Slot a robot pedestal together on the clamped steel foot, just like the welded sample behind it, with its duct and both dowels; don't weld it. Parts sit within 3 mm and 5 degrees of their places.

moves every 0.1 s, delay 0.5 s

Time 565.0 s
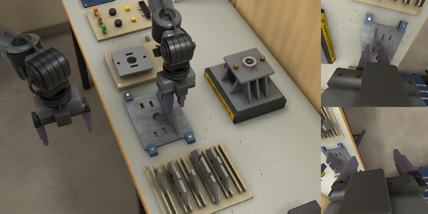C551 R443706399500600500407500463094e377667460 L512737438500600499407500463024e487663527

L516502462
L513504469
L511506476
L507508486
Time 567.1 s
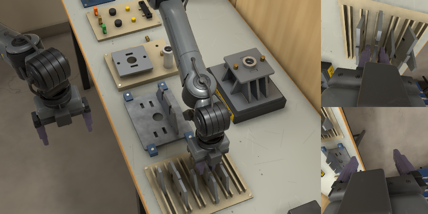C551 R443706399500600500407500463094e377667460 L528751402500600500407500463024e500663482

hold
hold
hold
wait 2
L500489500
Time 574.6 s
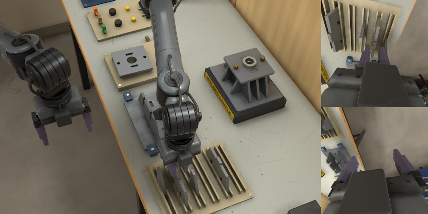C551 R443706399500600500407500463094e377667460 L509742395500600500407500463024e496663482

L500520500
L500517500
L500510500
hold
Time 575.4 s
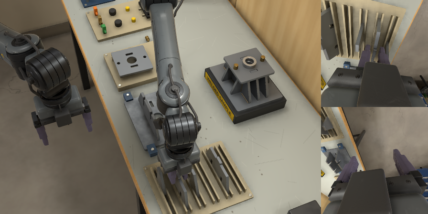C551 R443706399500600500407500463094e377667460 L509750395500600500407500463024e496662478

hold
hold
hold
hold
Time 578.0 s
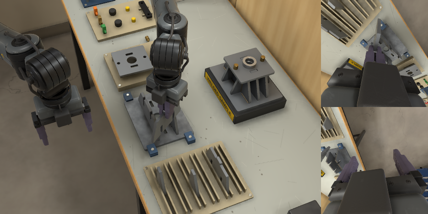C551 R443706399500600500407500463094e377667460 L500726435500600500426500567008e489664523

L499507506500504500500
L500504502
hold
hold
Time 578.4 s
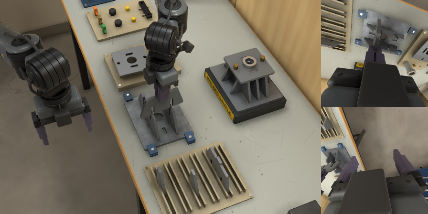C551 R443706399500600500407500463094e377667460 L498729449500600500461500592008e490661535

L500499499
L501500499
L501501499
L501503500
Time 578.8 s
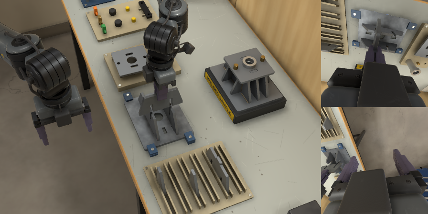C551 R443706399500600500407500463094e377667460 L497731450500600500463500593008e493661536

L500506500
L501509500
L500515500
L500522500
L500524500
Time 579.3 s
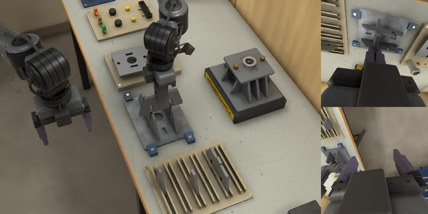C551 R443706399500600500407500463094e377667460 L498732449500600500463500593008e494661536

L500521500
L500517499
L500513500
L500509500
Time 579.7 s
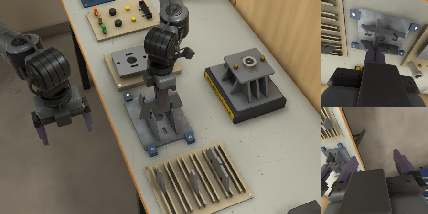C551 R443706399500600500407500463094e377667460 L497740449500600500463500593008e501661535

L500506500
L500503500
hold
hold
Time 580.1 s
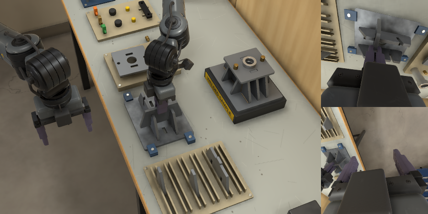C551 R443706399500600500407500463094e377667460 L498748449500600500463500593008e506661532

L500501500500500500516
hold
hold
hold
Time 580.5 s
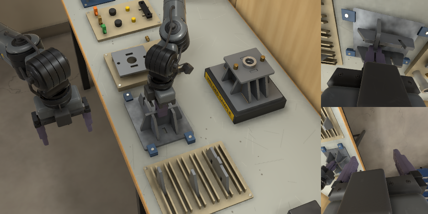C551 R443706399500600500407500463094e377666460 L498750449500600500463500593008e507661531

hold
hold
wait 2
L500490500
L500480500
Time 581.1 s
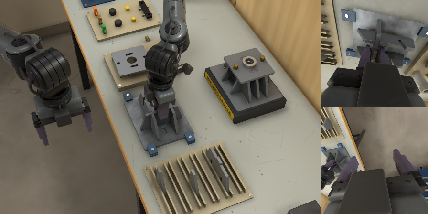C551 R443706399500600500407500463094e377667460 L498750449500600500463500593024e507661531

L501476498500499500500
L504477494500496500500
L512481486500487500500
L520485478500477500500
L528490468500467500500
L533494463501460500500
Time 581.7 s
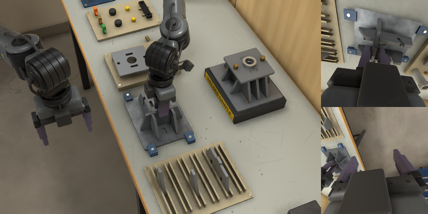C551 R443706399500600500407500463094e377667460 L498745449500600500462500593024e503661533

L536497459501457499500
L537499459500456499500
L537500460500457499500
L534500462500459499500
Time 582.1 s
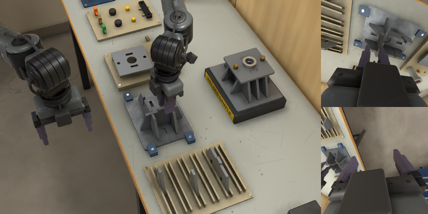C551 R443706399500600500407500463094e377667460 L504737442499600499440500580024e493664526

L531502465500463499500
L527504471500468500500
L522507477500476500500
L516509482499483499500
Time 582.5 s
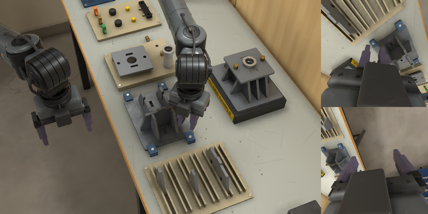C551 R443706399500600500407500463094e377667460 L522736422500600500402500519024e495667507

L510510489499491499500
L505510495500497500500
L501506499500499500500
hold
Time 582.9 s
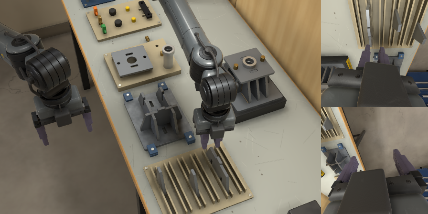C551 R443706399500600500407500463094e377667460 L533737410499600501403500474024e500665491

L500500500
hold
hold
L500505500500501500500
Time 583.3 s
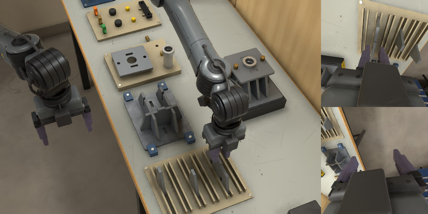C551 R443706399500600500407500463094e377667460 L537742406500600500407500463024e502664486

L500510499
L500516499
L500520499
L500517500
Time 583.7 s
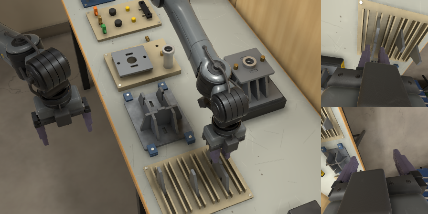C551 R443706399500600500407500463094e377667460 L537742406500600500407500462024e502664486

L500510500
L500504500
hold
hold
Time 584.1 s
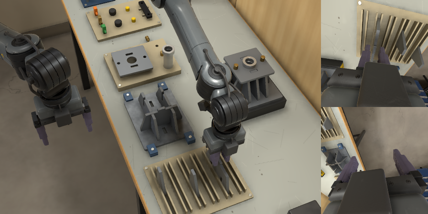C551 R443706399500600500407500463094e377667460 L537748406500600500407500463024e503664484

L500500500500500499476
hold
L500500500500500500500
hold
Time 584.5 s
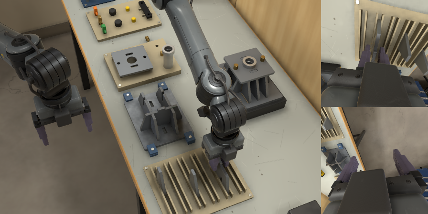C551 R443706399500600500407500463094e377667460 L537751406500600500407500463024e503663483

hold
hold
hold
hold
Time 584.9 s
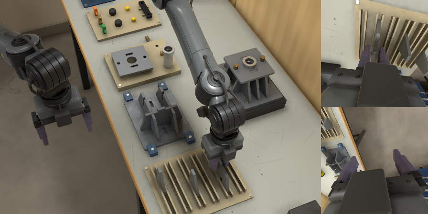C551 R443706399500600500407500463094e377667460 L537751406501600500407501463010e503663483

L500489500
L500478500
L500466500
L498458503
L493458510
L487465518500503500500
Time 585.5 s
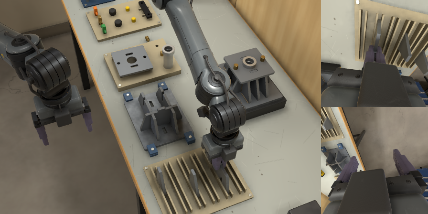C551 R443706399500600500407500463094e377667460 L537751406500600500407500463008e503664484

L479475527500512500500
L473482534500523500500
L471490538501531500500
L470496539501535500500
